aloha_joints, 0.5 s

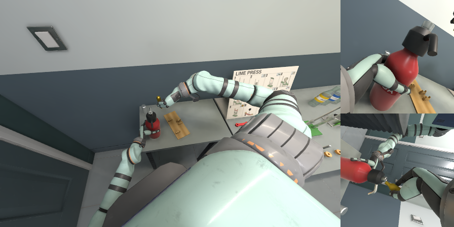R joints 4 73 -10 126 126 -47 -98, 384 -223 267, 71 35 -61, -37 92 9, 3, tips 13 28 104, 13 50 105, 5 37 53. L joints 13 -2 -45 79 -155 12 -125, 385 -178 97, -1 -96 -27, -100 1 0, 73, tips 12 -2 106, 19 -88 102, 6 -87 106. Torso joints 328. Base. Head -36 52. Camera 76 -47 669, 46 -36 -81, -59 -81 3
[0.235, -0.027, -0.789, 1.385, -2.703, 0.215, -2.187, 0.90, 0.012, -0.002, 0.106, 0.019, -0.088, 0.102, 0.006, -0.087, 0.106, 0.064, 1.270, -0.178, 2.200, 2.193, -0.813, -1.703, 0.04, 0.013, 0.028, 0.104, 0.013, 0.050, 0.105, 0.005, 0.037, 0.053, 0.328, 0.000, 0.000, 0.000, -0.630, 0.900]

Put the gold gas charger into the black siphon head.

[0.234, -0.027, -0.789, 1.384, -2.705, 0.217, -2.188, 0.71, 0.010, -0.037, 0.103, 0.018, -0.070, 0.105, 0.004, -0.068, 0.106, 0.071, 1.048, -0.215, 2.224, 2.069, -0.766, -1.994, 0.00, 0.014, 0.041, 0.100, 0.015, 0.038, 0.101, 0.005, 0.037, 0.053, 0.326, 0.000, 0.000, 0.000, -0.628, 0.900]
